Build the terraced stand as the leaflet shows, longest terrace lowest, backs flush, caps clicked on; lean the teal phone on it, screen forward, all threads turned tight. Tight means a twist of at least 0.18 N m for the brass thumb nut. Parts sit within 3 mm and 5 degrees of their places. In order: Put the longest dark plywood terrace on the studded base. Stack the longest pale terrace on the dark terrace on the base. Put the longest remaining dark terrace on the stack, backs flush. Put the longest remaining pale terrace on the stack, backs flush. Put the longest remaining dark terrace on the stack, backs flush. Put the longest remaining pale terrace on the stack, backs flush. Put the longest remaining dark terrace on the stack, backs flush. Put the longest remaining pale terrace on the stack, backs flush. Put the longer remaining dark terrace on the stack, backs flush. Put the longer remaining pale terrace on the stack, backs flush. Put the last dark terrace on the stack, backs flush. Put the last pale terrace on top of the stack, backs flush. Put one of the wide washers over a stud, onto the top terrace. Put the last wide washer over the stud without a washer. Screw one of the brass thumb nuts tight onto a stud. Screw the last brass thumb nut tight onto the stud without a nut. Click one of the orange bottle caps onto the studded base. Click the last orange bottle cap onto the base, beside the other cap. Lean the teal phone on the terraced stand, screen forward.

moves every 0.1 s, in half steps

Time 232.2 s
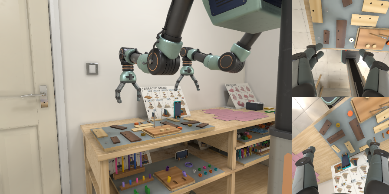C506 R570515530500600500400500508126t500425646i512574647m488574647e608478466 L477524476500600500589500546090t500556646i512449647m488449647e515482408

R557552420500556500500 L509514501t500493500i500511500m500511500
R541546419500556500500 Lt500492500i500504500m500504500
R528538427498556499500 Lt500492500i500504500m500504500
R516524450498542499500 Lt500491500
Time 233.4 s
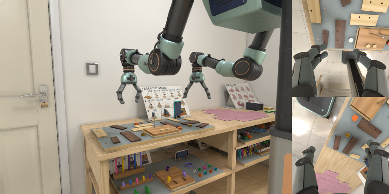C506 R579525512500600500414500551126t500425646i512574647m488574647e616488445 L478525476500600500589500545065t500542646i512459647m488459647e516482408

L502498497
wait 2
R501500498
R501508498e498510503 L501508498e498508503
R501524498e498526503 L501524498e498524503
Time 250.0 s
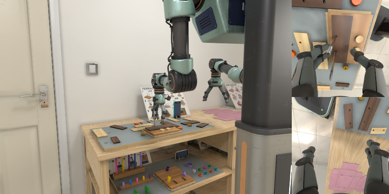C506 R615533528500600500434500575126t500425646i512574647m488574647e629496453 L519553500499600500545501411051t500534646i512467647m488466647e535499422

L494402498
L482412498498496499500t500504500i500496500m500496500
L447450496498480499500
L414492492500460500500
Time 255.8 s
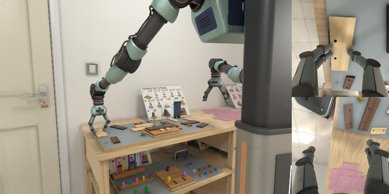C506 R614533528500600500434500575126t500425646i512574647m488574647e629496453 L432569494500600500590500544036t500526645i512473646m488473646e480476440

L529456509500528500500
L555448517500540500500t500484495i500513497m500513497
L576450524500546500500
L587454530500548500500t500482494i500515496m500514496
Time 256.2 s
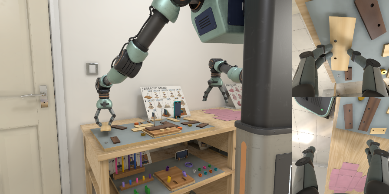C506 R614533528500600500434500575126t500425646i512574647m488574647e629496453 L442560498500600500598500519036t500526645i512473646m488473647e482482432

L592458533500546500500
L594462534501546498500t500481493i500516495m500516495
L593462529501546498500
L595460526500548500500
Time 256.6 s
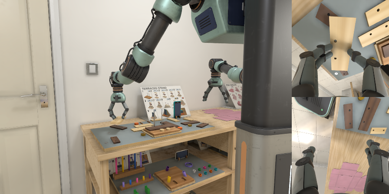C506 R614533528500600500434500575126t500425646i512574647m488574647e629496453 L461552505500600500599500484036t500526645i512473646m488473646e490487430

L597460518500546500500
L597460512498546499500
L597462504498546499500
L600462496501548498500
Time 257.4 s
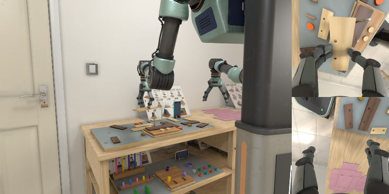C506 R614533528500600500434500575126t500425646i512574647m488574647e629496453 L502536505500600500566500425036t500526645i512473646m488473646e517497429

L592474481500542500500
L583486482500536500500
L556504488498520499500
L532518493498508499500
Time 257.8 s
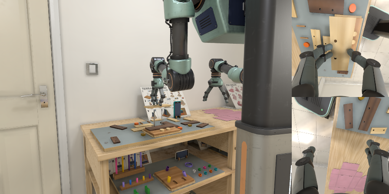C506 R615533528500600500434500575126t500425646i512574647m488574647e629496453 L519533502500600500545500411036t500526645i512473646m488473646e536498428

L509514497
hold
hold
hold
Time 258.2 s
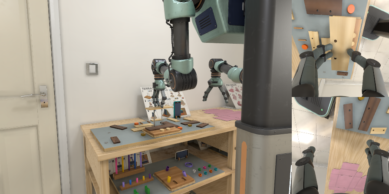C506 R614533528500600500434500575126t500425646i512574647m488574647e629496453 L520535502500600499545499411036t500526645i512473646m488473646e537498427

L501498496
L501502496502500501500
L501508496504498501500
L501510496
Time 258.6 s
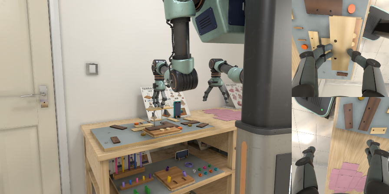C506 R615533528500600500434500575126t500425646i512574647m488574647e629496453 L520536501500600501546501411036t500526645i512473646m488473646e538498426

L501508498502500501500
L501508498
L501508498
L501508498
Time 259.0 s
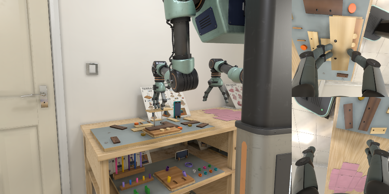C506 R615533528500600500434500575126t500425646i512574647m488574647e629496453 L520539501499600501545501411036t500526645i512473646m488473646e538498425

L501508498
L501508498
L501508498
L501508498
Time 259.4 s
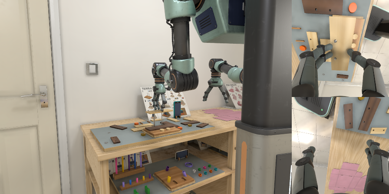C506 R615533528500600500434500575126t500425646i512574647m488574647e629496453 L520541502499600501545501411036t500526645i512473646m488473646e538498425

L501508498
L501506498
L501506498
hold
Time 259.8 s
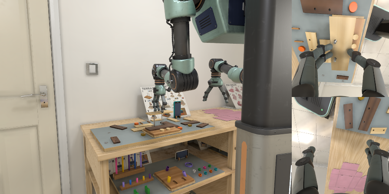C506 R615533528500600500434500575126t500425646i512574647m488574647e629496453 L520543501499600501545501411036t500526645i512473646m488473646e537499424

L499500497
hold
L501498498
L501502498
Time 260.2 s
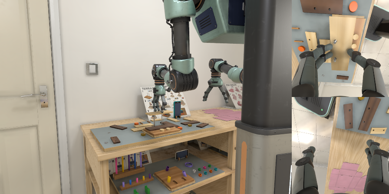C506 R615533528500600500434500575126t500425646i512574647m488574647e629496453 L520543501499600501545502411036t500526645i512473646m488473646e537499424

L501524498
L501550498
L501570498
L501576498
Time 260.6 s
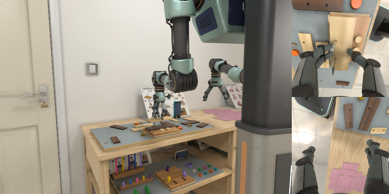C506 R615533528500600500434500575126t500425646i512574647m488574647e629496453 L520555501499600501545501411036t500526645i512473646m488473646e536499423

L501562496
L501542496
L501520498
hold
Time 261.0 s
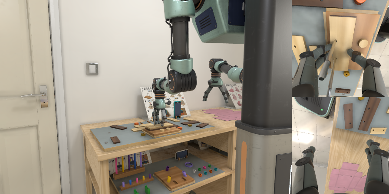C506 R615533528500600500434500575126t500425646i512574647m488574647e629496453 L520563501499600501545501411036t500526645i512473646m488473646e535499422

Lt500487496i500511497m500511497
Lt500498499i500502499m500502499
Lt500506500i500496500m500496500
Lt500507500i500495500m500495500
Lt500507501
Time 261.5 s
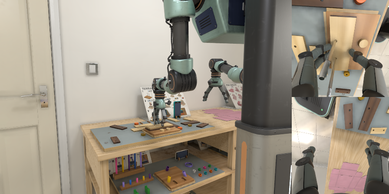C506 R615533528500600500434500575126t500425646i512574647m488574647e629496453 L520563501499600501545502411045t500531645i512470646m488470646e535499422

Lt500503501
hold
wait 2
R523498499500490500500t500508500i500492500m500492500 L501478498
R548498500500478500500t500512500i500488500m500488500 L501454498
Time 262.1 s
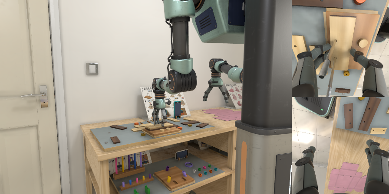C506 R616533528500600500432500573126t500427646i512571647m488571647e630496453 L520561501499600501545501411048t500533646i512468646m488468646e536499422

R577498503500474500500t500511500i500489500m500489500 L503430499
R593496504500474500500t500508499i500490499m500490499 L503416499
R603496505500474500500t500507500i500489500m500489500 L503406499
R606496504500474500500t500506500i500489500m500489500 L502406501498500499500
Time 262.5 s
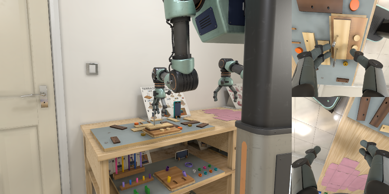C506 R634533530500600500419500559098t500441646i512556647m488556647e650497455 L520545501499600502545502411048t500533646i512468646m488468646e537499423

R606498504500474500500t500506500i500488500m500488500 L500420500
R606498504500474500500t500507500i500489500m500489500 L500440500496500499500
R604498503500474500500t500508500i500489500m500489500 L501466498
R602496503500476500500t500508500i500495500m500495500
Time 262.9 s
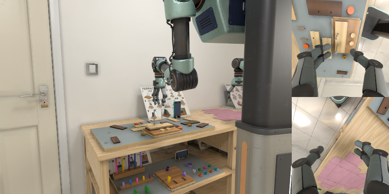C506 R657533531500600500409500542076t500449646i512542647m488542647e676491455 L521532502500600500545500411048t500533646i512468646m488468646e538498428

R603496505500476500500t500509500i500495500m500495500
R606496504500474500500t500509500i500496500m500496500
R604496503502474501500t500509500
R599496504502474501500t500505499i500492499m500492499
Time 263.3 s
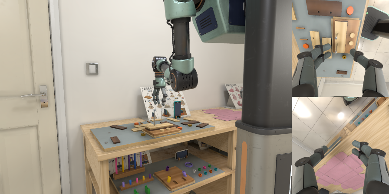C506 R679532532500600500403500525061t500460646i512537647m488537647e696479454 L521532502500600500545500411048t500533646i512468646m488468646e538498428

R587496502500474500500t500502500i500499500m500499500
R566496502501476498500t500501500
R540496500501484498500
hold
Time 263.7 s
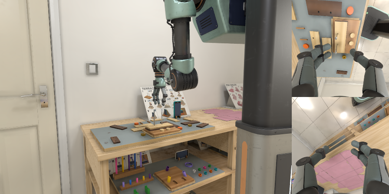C506 R694532533500600500400500508056t500462646i512536647m488536647e704471454 L521532502500600500545500411048t500533646i512468646m488468646e538498428

R499498497
hold
hold
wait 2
R496498499
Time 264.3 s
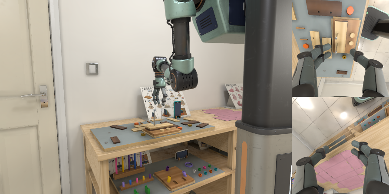C506 R694532533500600500400500508056t500462646i512536647m488536647e704471454 L521532502500600500545500411048t500533646i512468646m488468646e538498428

hold
R497496497
hold
hold
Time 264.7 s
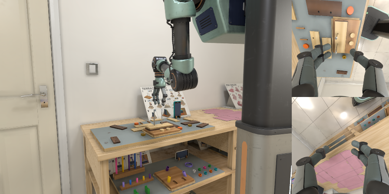C506 R694532533500600500400500508057t500462646i512536647m488536647e704471454 L521532502500600500545500411048t500533646i512468646m488468646e538498428

R499498497 B499504504
B498515514
B496530529
B493543543
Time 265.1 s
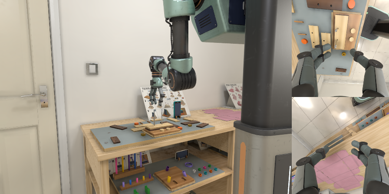C506 R685533536499600500400499504057t500462646i512536647m488536647e696471457 L513531497499600499549500413048t500533646i512468646m488468646e531498423

B491553552
B490558557
B490555554
B491547547
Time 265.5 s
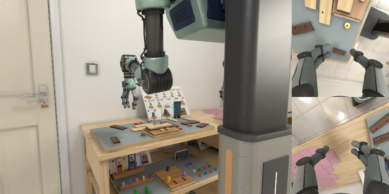C506 R638531539501600500401501488057t500462646i512536647m488536647e665471464 L474532473501600500562499422048t500533646i512468646m488468646e507498405

B493537537
B497522523
B499509511
B502512513
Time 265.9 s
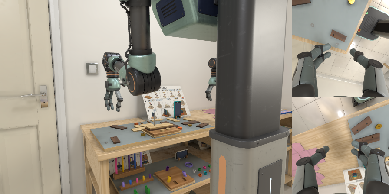C506 R618531538501600500402501481057t500462646i512536647m488536647e650471465 L460532460501600500568500427048t500533646i512468646m488468646e497498394

L505498503499500502500 B504525525
B505542540
B505552551
B506558556
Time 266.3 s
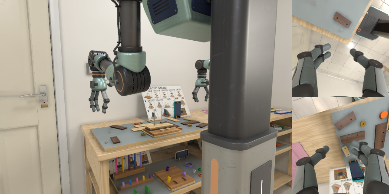C506 R588533540499600500405499470057t500462646i512536647m488536647e627471469 L440532445499600499575500434048t500533646i512468646m488468646e482498382

B506558556
B505551550
B504538539
B503523524
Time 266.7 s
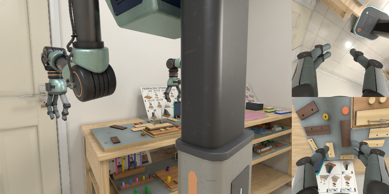C506 R544531533501600500410501457057t500462646i512536647m488536647e594471470 L410532418501600500584499446048t500533646i512468646m488468646e464498364

hold
hold
hold
hold
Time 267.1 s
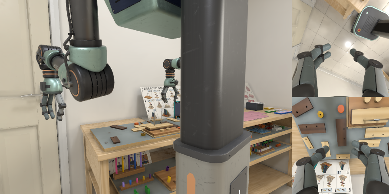C506 R541532533500600500411500455057t500462646i512536647m488536647e591471471 L410532416500600500585500447048t500533646i512468646m488468646e462498362

hold
hold
hold
hold
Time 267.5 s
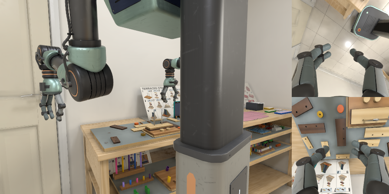C506 R540532533500600500411500455057t500462646i512536647m488536647e590471471 L409532415500600500585500447048t500533646i512468646m488468646e462498362

hold
R502516499 L502498499
R497536497
R496556495
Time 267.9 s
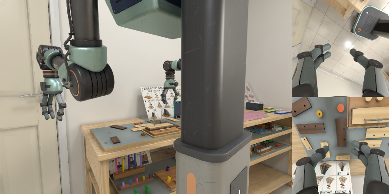C506 R541536533500600500411500455057t500462646i512536647m488536647e589473469 L409532416500600499585500447048t500533646i512468646m488468646e462498362

R497570497
R499582498
R497584500
R497574500
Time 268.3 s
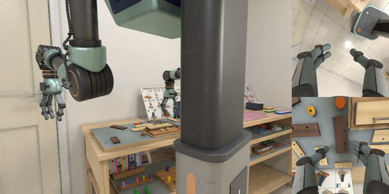C506 R540553533500600499411500455057t500462646i512536647m488536647e580481466 L409532416500600500585500447048t500533646i512468646m488468646e462498362

R497564497
R499546496
R502532496
R500514497
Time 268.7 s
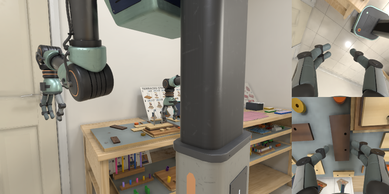C506 R540565533500600499411500455057t500462646i512536647m488536647e575484464 L409532416500600500585500447048t500533646i512468646m488468646e462498362

hold
hold
hold
R500506497
R499516496
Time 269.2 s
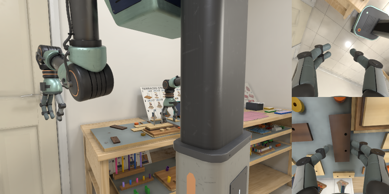C506 R540566533500600500411500455057t500462646i512536647m488536647e574485464 L409532416500600500585500447048t500533646i512468646m488468646e462498362

R497518497
R497514497
R500508497
R500506497
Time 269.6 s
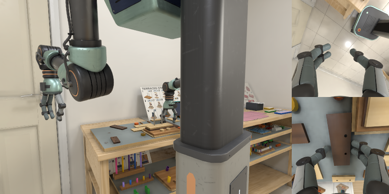C506 R539570533500600500411500455057t500462646i512536647m488536647e572485464 L409532416500600500585500447048t500533646i512468646m488468646e462498362

R502502499
hold
hold
Rt500504500i500496500m500496500
Rt500505500i500495500m500495500
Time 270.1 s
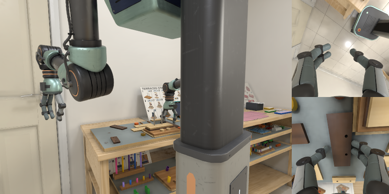C506 R540570533500600500411500455055t500463646i512535647m488535647e571485464 L409532416500600500585500447048t500533646i512468646m488468646e462498362

Rt500505500i500495500m500495500
Rt500505500i500495500m500495500
R500498497t500505500i500494500m500494500
Rt500504499i500497499m500497499
Rt500505499i500496499m500496499
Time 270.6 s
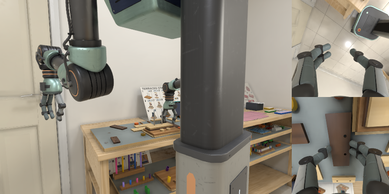C506 R540570533500600500411500455044t500469646i512530647m488530647e571485464 L409532415500600500585500447048t500533646i512468646m488468646e462498362

Rt500507499i500494499m500495499
Rt500506499i500495499m500495499
Rt500505499i500495499m500495499
Rt500505499i500494499m500494499
Rt500505499i500494499m500494499
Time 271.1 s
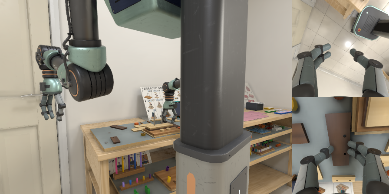C506 R539570533500600500411500455035t500475645i512526646m488526646e571485464 L409532415500600500585500447048t500533646i512468646m488468646e462498362

Rt500506498
Rt500507498i500494499m500494499
Rt500508498i500493499m500493499
Rt500509498i500492499m500492499
Rt500510497
Rt500511497i500491498m500491498
hold
Rt500512496i500490497m500490497
Rt500513496i500489497m500489497
R502500499t500514495i500488497m500488497
R502488499502506499500
R502470499502516499500t500516495i500487497m500487497
